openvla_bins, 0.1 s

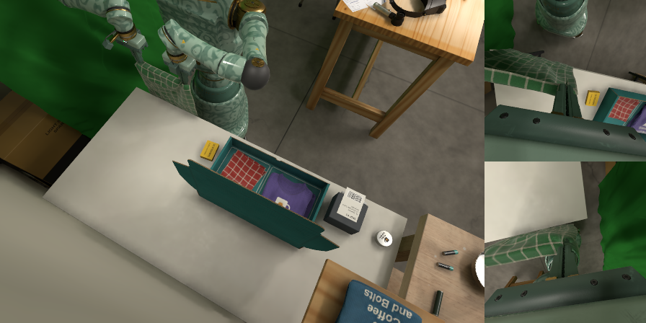R -410 -408 1098, -2 39 92, -88 -45 17, 2. L -222 -315 1061, -2 39 92, 88 44 -17, 2. Base. Camera 1864, 2 -39 -92

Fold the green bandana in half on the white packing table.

124 136 126 128 128 128 5 124 136 126 128 128 128 5 128 128 128
